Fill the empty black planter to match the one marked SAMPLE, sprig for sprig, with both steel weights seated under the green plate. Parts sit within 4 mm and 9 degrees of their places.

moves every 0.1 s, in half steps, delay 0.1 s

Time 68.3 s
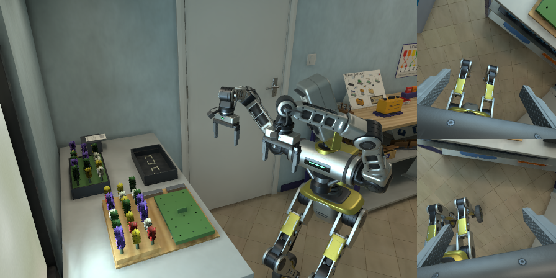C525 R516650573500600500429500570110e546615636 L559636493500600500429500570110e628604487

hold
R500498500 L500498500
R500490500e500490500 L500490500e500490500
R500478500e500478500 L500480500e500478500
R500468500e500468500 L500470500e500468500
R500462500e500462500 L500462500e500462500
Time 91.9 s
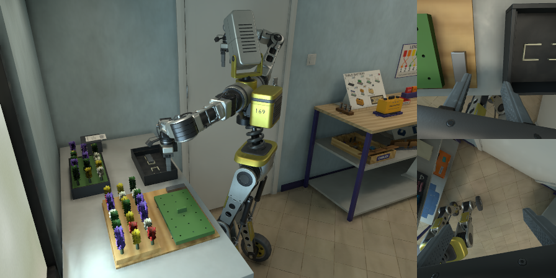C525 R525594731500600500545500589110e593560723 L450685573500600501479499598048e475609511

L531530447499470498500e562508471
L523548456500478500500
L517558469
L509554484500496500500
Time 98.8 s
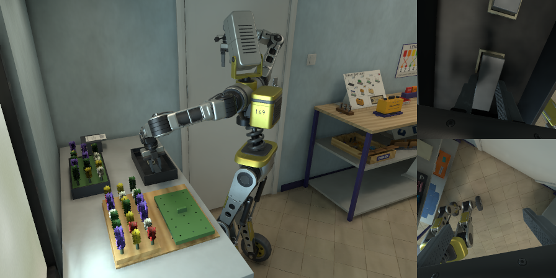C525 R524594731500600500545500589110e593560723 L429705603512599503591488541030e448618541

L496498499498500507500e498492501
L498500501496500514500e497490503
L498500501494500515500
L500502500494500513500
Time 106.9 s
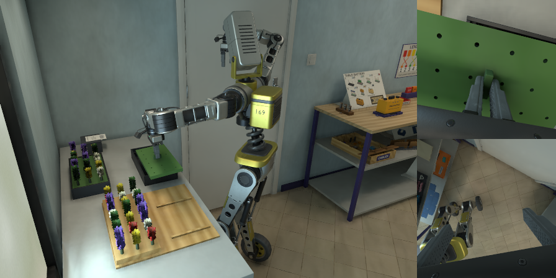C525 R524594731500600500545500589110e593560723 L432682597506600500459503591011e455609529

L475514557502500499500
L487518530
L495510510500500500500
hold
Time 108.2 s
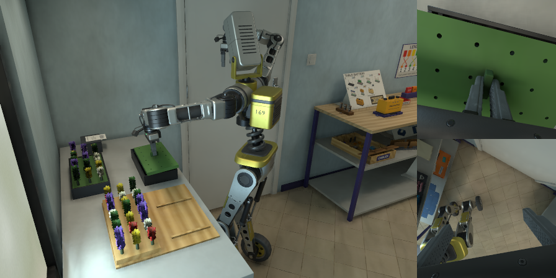C525 R524594731500600500545500589110e593560723 L427685608507600500459503591011e447610543

L487506530
L483508537
L484508535
L487508530
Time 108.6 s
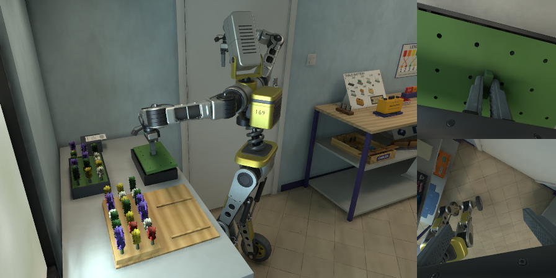C525 R524594731500600500545500589110e593560723 L425686613507600499459503591011e445611548

L489510523
L494514513
L497514505
L496508501
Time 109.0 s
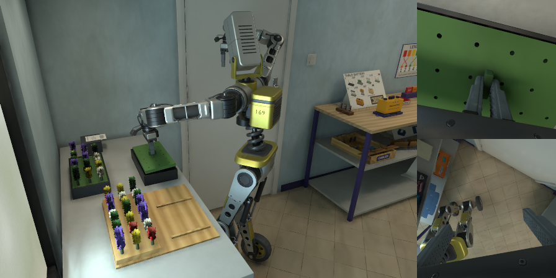C525 R524594731500600500545500589110e593560723 L422689618507600500459503591011e443613554

L494502502
L494500502
L494500502
L496504501499500504500
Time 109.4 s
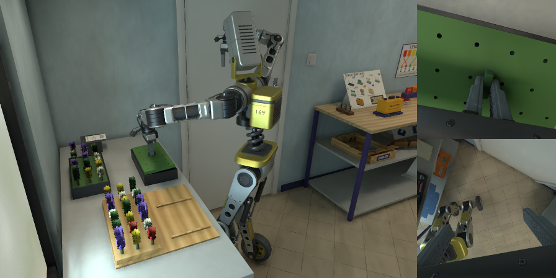C525 R524594731500600500545500589110e593560723 L421690619507600500459503591011e443614555

L498508501501500508500
L498512501501500510500
L498512501501500510500
L498512501
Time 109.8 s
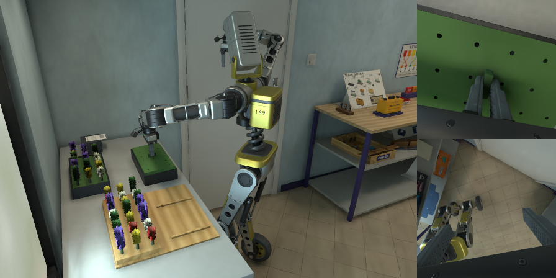C525 R525594731500600500545500589110e593560723 L422692619502600500459501591011e443614554

L497514499
L499516498
L499514498
hold
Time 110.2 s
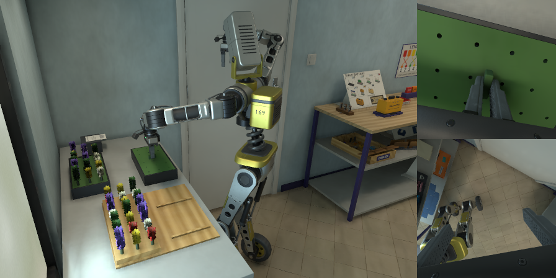C525 R525594731500600500545500589110e593560723 L422695619500600500459500591011e443615554

hold
hold
L500504500500500500518
hold
hold
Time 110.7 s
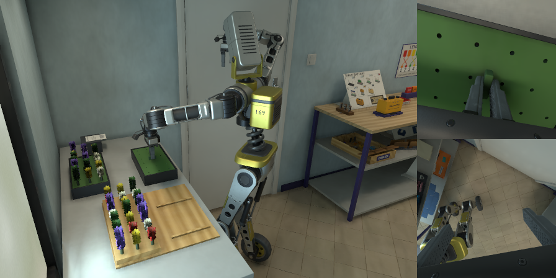C525 R525594731500600500545500589110e593560723 L422695619500600500459500591018e443616554

L500500500
L500482500e499484498
L499452498
L499438477499494503518
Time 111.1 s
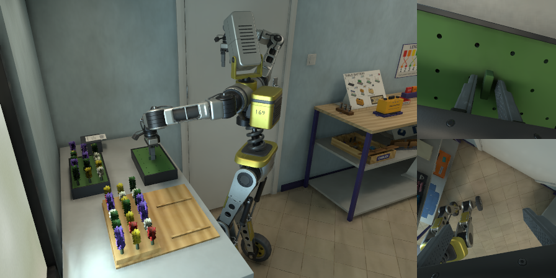C525 R524594731500600500545500589110e593560723 L422694619500600500459500591029e443615554

L495448442495482504500
L490462415494474506500
L490474400492470507500
L492482395492468507500
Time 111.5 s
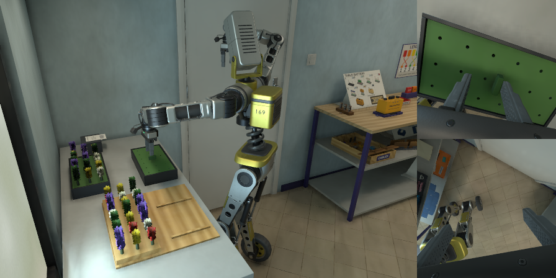C525 R525595731500600500545500589110e593560723 L420683608497600497449501586047e447609544

L491484393492466507500
L491484391490466508500e542490437
L490484394490468508500e545492440
L490484394492468507500e547498446
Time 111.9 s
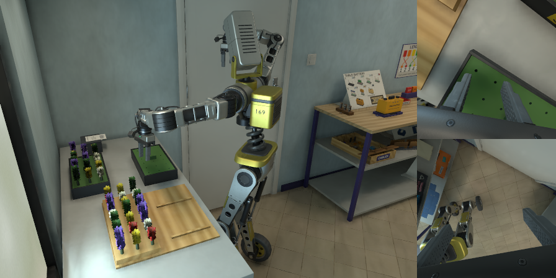C525 R524594731500600500545500589110e593560723 L418679584493599490429502570047e456608528

L491484393491468505500e550502449
L491482393492468507500e549502456
L492482395492468507500
L492488408492472507500
